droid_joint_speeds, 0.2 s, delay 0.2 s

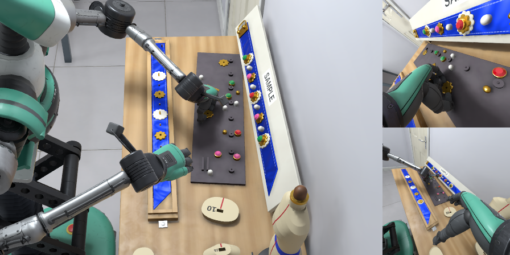R joints 74 97 -53 123 128 -61 -6, 390 -242 278, -21 37 -91, 80 60 6, 96, tips 15 -12 123, 21 106 124, 4 106 125, -13 107 122, -28 104 102. L joints 69 38 -79 94 32 -99 114, 547 207 4, 0 0 -100, -51 -86 0, 17, tips 17 -23 107, 18 -66 108, 6 -44 71, -10 -40 63, -21 -39 57. Torso joints 206. Base. Camera 394 -1116 1305, 6 70 -71, 100 -6 2

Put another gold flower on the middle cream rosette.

[-0.01, -0.01, -0.01, 0.00, -0.01, 0.01, 0.00, 0.00, 0.000, 0.000, 0.000, 0.000, 0.000, 0.000, 0.000, 0.000, 0.000, 0.000, 0.000, 0.000, 0.000, 0.000, 0.000, 0.12, 0.12, 0.06, 0.26, 0.11, -0.14, -0.12, 0.98, 0.000, 0.000, 0.000, 0.000, 0.000, 0.000, 0.000, 0.000, -0.009, 0.000, 0.000, -0.013, -0.001, 0.000, -0.006, 0.004, 0.000, 0.000, 0.00]
